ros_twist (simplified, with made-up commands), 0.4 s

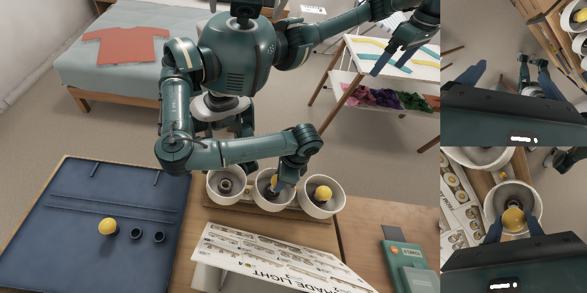R 448 -65 156, 1 -2 -100, -75 66 -2, 47. L 351 332 402, 0 0 -100, 0 -100 0, 110. Base. Camera 609 -397 736, -50 31 -81, 45 89 7

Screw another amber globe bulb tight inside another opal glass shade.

right_twist: {linear: {x: 0.000, y: 0.000, z: -0.053}, angular: {x: 0.00, y: 0.00, z: 0.00}}
right_gripper: {position: 0.042}
left_twist: {linear: {x: 0.000, y: 0.000, z: 0.000}, angular: {x: 0.00, y: 0.00, z: 0.00}}
left_gripper: {position: 0.110}
cmd_vel: {linear: {x: 0.000, y: 0.000}, angular: {z: 0.000}}
